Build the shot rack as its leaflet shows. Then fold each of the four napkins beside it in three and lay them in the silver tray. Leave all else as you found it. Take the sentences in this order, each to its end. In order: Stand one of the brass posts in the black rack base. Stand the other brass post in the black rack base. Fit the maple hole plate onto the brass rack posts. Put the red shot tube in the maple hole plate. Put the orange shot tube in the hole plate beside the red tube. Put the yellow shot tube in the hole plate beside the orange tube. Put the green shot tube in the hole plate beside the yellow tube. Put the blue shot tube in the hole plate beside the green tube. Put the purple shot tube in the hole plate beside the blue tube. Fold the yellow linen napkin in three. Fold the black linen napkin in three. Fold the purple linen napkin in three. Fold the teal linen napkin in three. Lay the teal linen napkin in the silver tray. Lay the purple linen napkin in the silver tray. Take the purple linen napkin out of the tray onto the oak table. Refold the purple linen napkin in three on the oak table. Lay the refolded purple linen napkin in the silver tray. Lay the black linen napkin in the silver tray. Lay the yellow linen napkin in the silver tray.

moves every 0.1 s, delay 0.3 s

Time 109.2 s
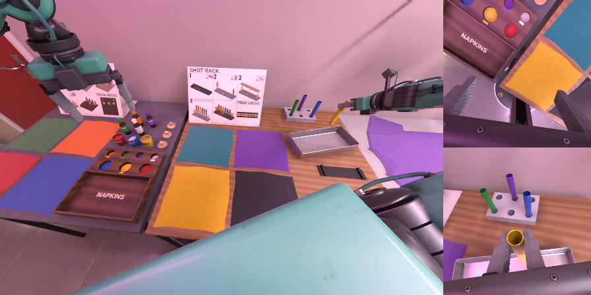C550 R632598390482564575597499524019e634505278 L423560329500600499595500533110e355518266

R484499459499483500500
R485499459500483500500
R485499458500482500500
R487499456500482500500e495491488
R488500454499483500500
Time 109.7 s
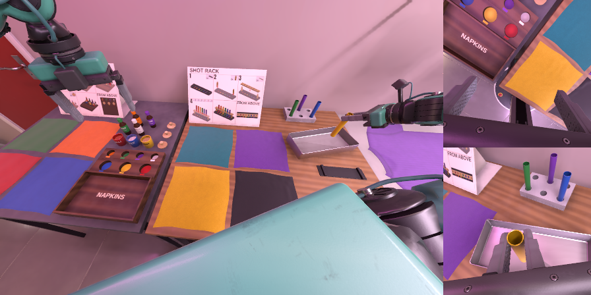C550 R624599369460564565585499553019e634501266 L423560329500600499595500533110e355518266

R489500452499483500500
R491499451500483500500
R493499450500483500500e494492487
R495500450500484500500e493491489
R495500451500485500500
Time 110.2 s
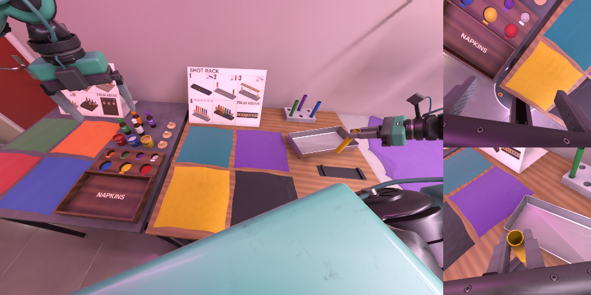C550 R617599345441564550564500577019e631497256 L423560329500600499595500533110e355518266

R497500451500485499500
R498500450500485499500
R499500450500485500500e493493490
R499500450500486500500e492493493
R499501450500486499500e492493492
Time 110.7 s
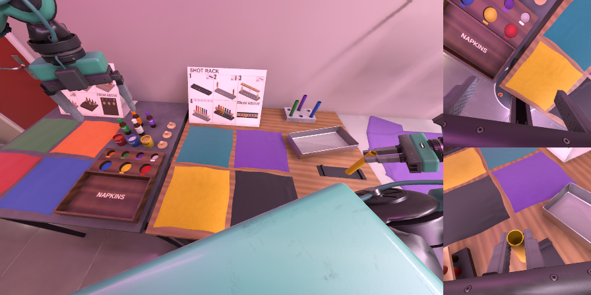C550 R615600319430564532541499591019e628493247 L423560330500600499595500533110e355518266

R499501450500486499500e493494490
R499501451500487500500e494495490
R499502453500491500500e493495489
R498504457499495499500
R498503467
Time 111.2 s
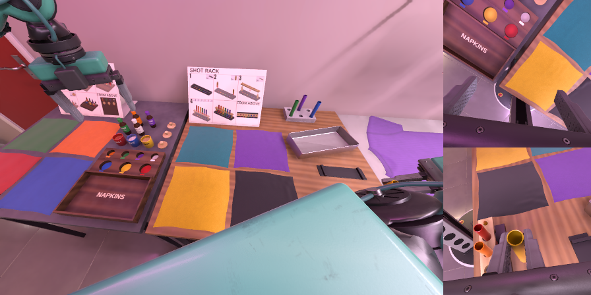C550 R613601292424564514518499598019e624490241 L423560330500600499595500533110e356518266

R499502478e496496497
R500501488500499500500e498497502
hold
hold
hold
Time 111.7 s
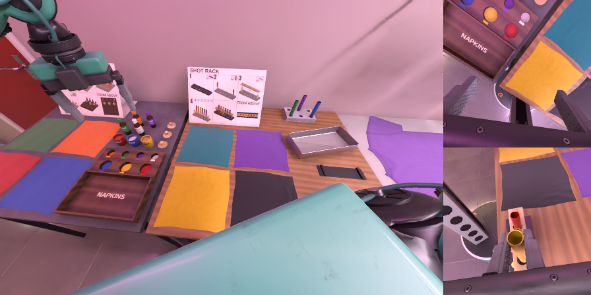C549 R612603275424564509511499599019e621488235 L423560330500600499595500533110e356518267

R499500498
R499500497500500499500
R500501498
R500502499
R500504499
R500506498
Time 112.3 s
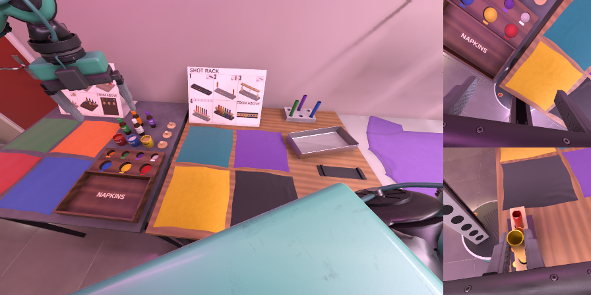C550 R612603275424564509511499599019e620488235 L423560330500600499595500533110e356518267

R499508498
R499510499
R500512499
R500513499
R499514499
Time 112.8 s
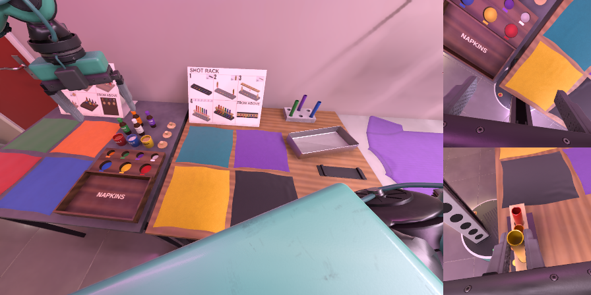C550 R612606274424565509511499599019e622490236 L423560330500600499595500533110e356518267

R500515498
R500515498e510510507
R500515499e509510508
R499513499
R499510499
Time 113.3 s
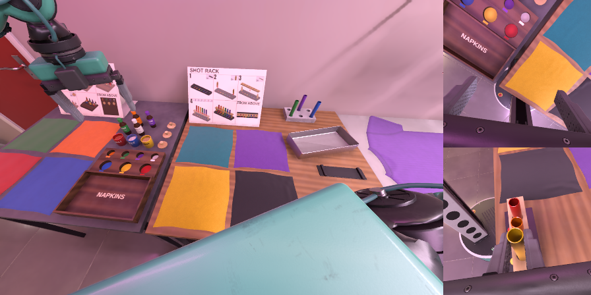C550 R612614274424564509511499599019e627495237 L423560330500600499595500533110e356518267

R500507499
R500506498
R499506498
R499505499
hold
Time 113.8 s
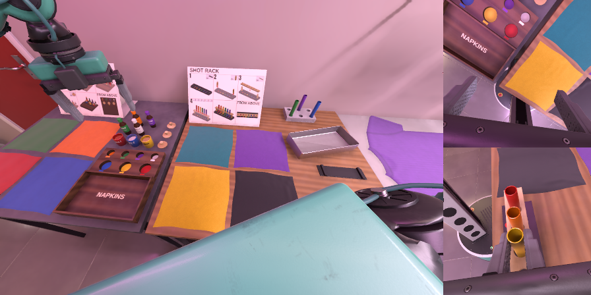C550 R613621275424565509511499599019e631500240 L423560330500600499595500533110e356518266

hold
hold
R500499499500500500518
hold
hold
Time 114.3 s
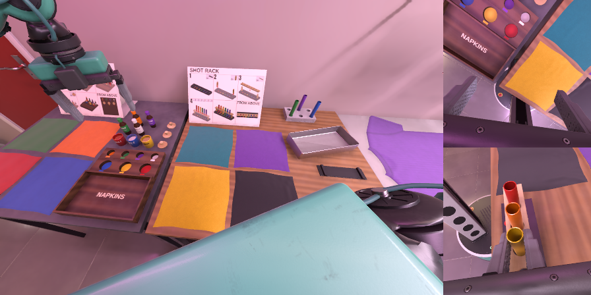C550 R612623274424565509511499599019e633501240 L423560330500600499595500533110e356518266

hold
hold
hold
hold
hold
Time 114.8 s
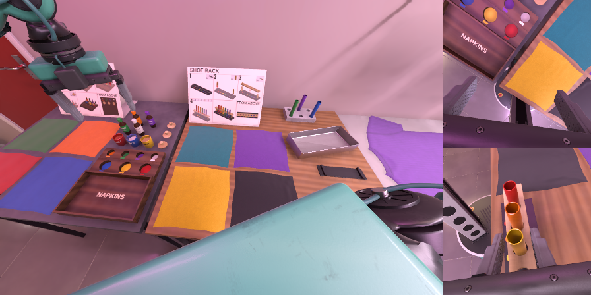C550 R613623274424565509511500599037e633501240 L423560330500600499595500533110e356518266

hold
R503494499
R508488498
R513481498
R517476501
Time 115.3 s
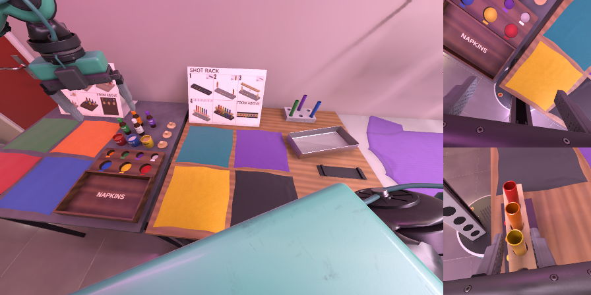C550 R613622274424564508511500599037e633501240 L423560330500600499595500533110e356518266

R516475514
R514478529e498493511
R510482538e502497516
R507485542500502500500e503501516
R503488544501505500500e503503514
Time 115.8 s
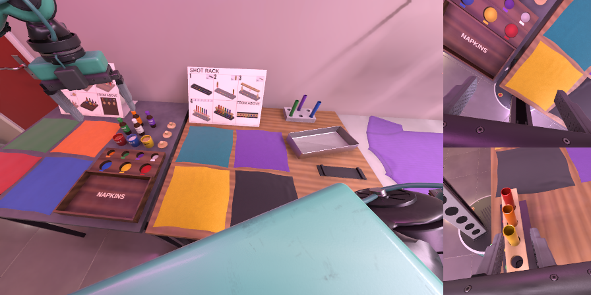C549 R621611279424565509511500599037e629496239 L423560330500600499595500533110e356518267

R500490546501508500500e504504513
R497491547500512501500e504504511
R496493547500515501500e504503510
R495495547500516500500e503503509
R495495548500517500500e502503509
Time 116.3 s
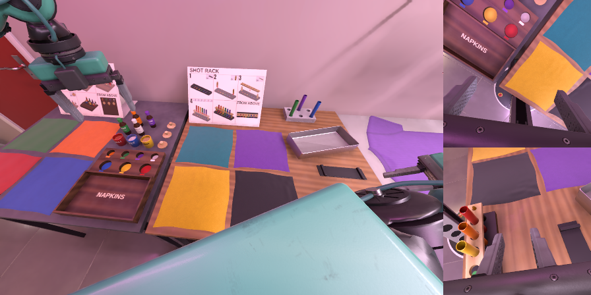C550 R624605303425565515519500598037e630496247 L423560330500600499595500533110e355518266

R493496548501517500500e502503509
R493496547501517500500
R492497546500517500500
R491498545500518500500
R490498544501518499500
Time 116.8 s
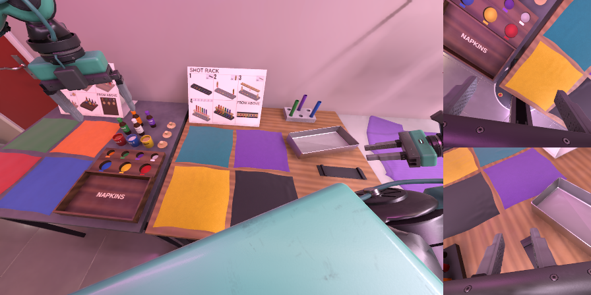C550 R622602330432564536547500588037e632498252 L423560330500600499595500533110e355518266

R490499542501518499500e502503514
R489500541500518500500
R488501540500517500500
R487501539500517499500
R487502537500518499500
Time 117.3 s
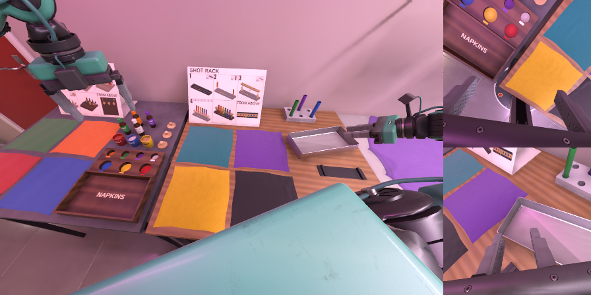C550 R617602355447564555572500569037e633500259 L423560329500600499595500533110e355518266

R487502537501518500500
R487502537501517500500
R487502537500517499500
R487503537500518499500
R487503538500518499500
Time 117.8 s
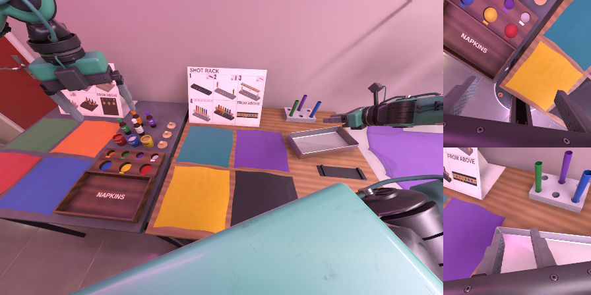C550 R611603377467564569590500543037e636505268 L423560329500600499595500533110e356518266

R488503538500517499500e502525534
R488505538501517499500e504534534
R490507538501516499500e505541533
R494508531500512500500e504540527
R497509523500508500500
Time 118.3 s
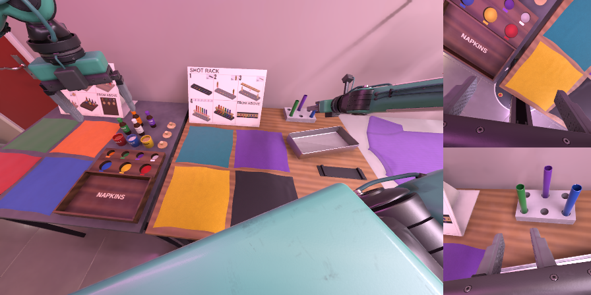C550 R605605399491565576599500513037e637514284 L423560329500600499595500533110e356518266

R498508519501505499500e506542513
R500508519501505499500e503539514
R503510518501504499500e494517519
R502513518501503499500e485493525
R500513519501502500500e478483531
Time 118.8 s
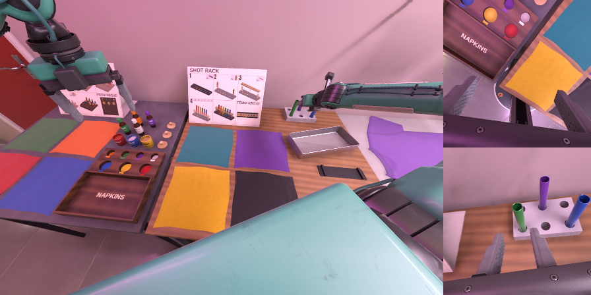C550 R602610414504564577600499495037e640535296 L423560329500600499595500533110e356518266

R500515520501502500500e475482532
R501517521
R501517521
R501514516
R500508509500500500500
